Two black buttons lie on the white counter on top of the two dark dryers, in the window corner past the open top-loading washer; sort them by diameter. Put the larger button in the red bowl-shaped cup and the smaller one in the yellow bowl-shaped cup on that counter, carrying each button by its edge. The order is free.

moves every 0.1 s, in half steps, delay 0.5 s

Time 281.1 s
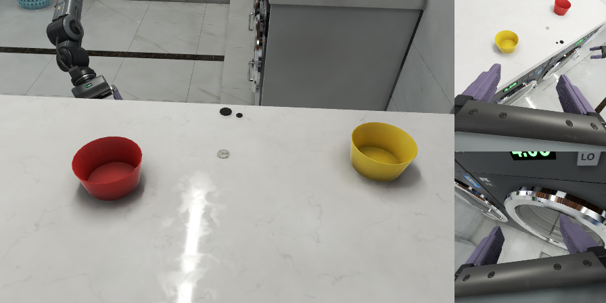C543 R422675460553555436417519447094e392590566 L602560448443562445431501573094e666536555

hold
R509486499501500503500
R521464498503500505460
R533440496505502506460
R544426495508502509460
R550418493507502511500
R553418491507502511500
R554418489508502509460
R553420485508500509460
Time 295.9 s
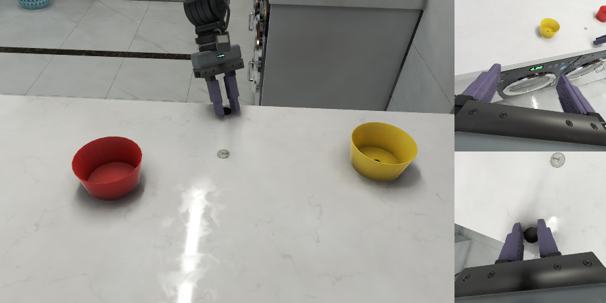C543 R502627415522587456411500455026e415559465 L642560465466562429410501544094e664536588

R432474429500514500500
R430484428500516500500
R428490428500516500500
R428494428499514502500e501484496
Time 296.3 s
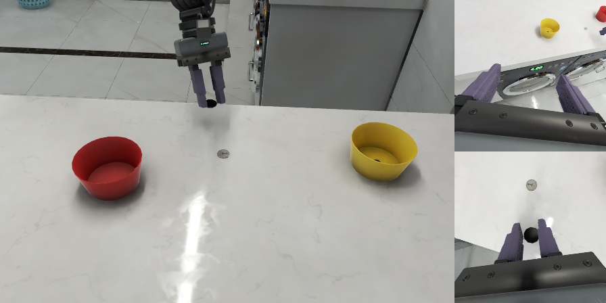C543 R491616404517588455407500464028e412553466 L642560465466562429410501544094e664536588

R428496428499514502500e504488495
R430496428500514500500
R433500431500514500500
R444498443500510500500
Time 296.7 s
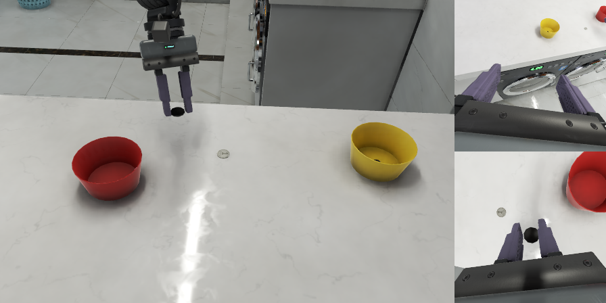C543 R475612388512588454403501475028e410551467 L642560465466562429410501544094e664536588

R459498458500506500500
R478498476
hold
hold
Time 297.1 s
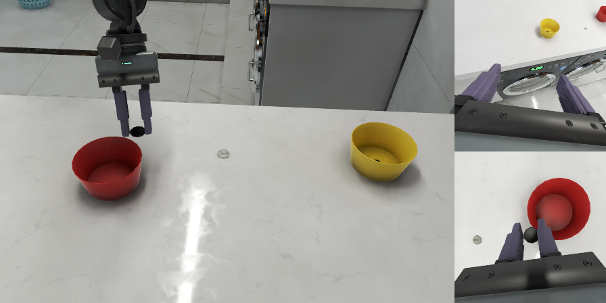C543 R460611372507588454401500485026e413549465 L642560465466562429410501544094e664536588

hold
R494528494
R487556488
R488568490
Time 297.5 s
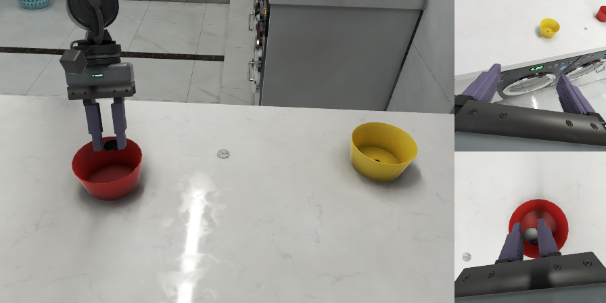C543 R454611366506588453401500488026e415548463 L642560465466562429410501544094e664536588

R494564494
R497550497
R499532497499500502510
R498516499500500500509
R500506500
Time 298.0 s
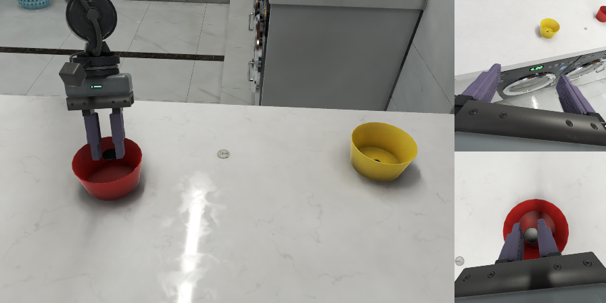C543 R452619365506588454401500488026e416552463 L642560465466562429410501544094e664536588

hold
hold
hold
hold
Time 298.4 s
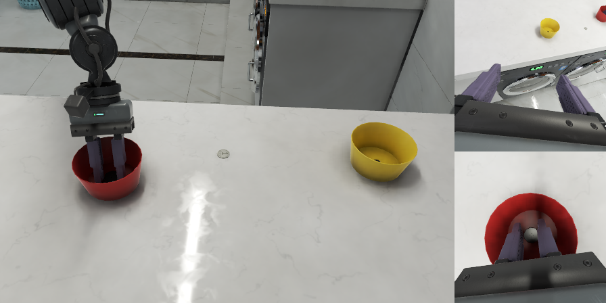C543 R452628364505588454401500488026e417555463 L642560465466562429410501544094e664536588

hold
R500474500
R500444500500500500540
R500420500499500502540
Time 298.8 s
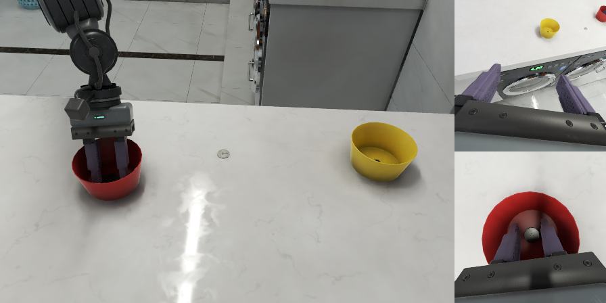C543 R452629364506588454401500488035e417555463 L642560465466562429410501544094e664536588

R498412508500500500540
R497412524500500500540
R495420544500500500540
R493434563502500501539
R490446572
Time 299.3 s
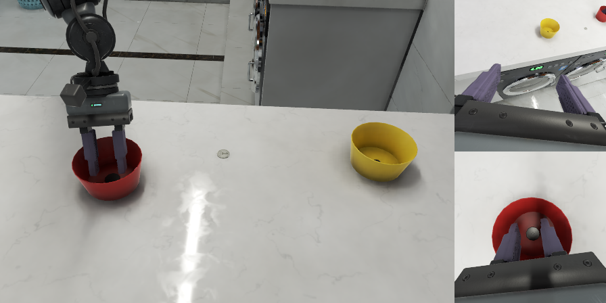C543 R452618364506588453401500488035e415551463 L642560465466562429410501544094e664536588

R491460562
R493472548
R498486527
hold
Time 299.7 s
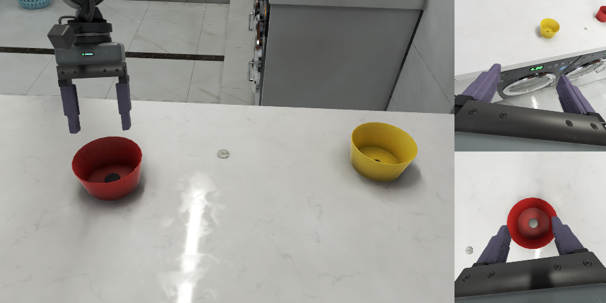C543 R451600373506588453401500488084e408545468 L642560465466562429410501544094e664536588

hold
R500500500
hold
hold
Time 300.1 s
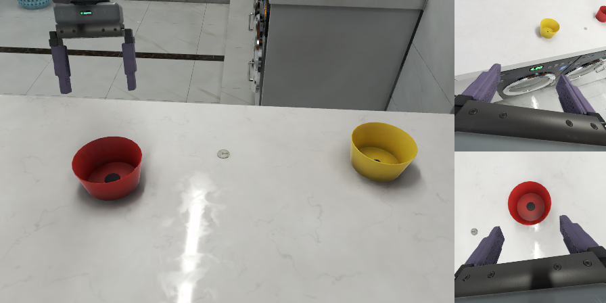C543 R449593384505588453401500488094e402543473 L642560465466562429410501544094e664536588

hold
hold
hold
hold
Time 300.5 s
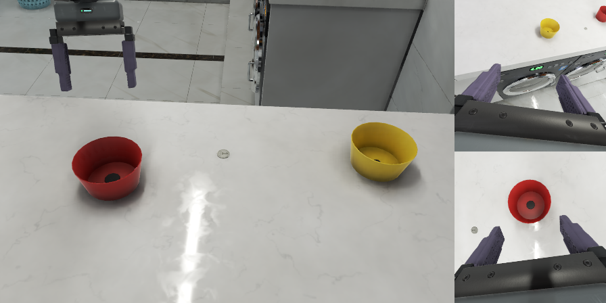C543 R449593384506588454401500488094e402543473 L642560465466562429410501544094e664536588

hold
hold
hold
hold
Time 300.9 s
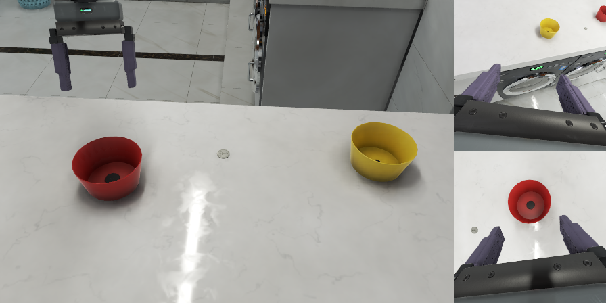C543 R449593384506588454401500488094e402543473 L642560465466562429410501544094e664536588

done
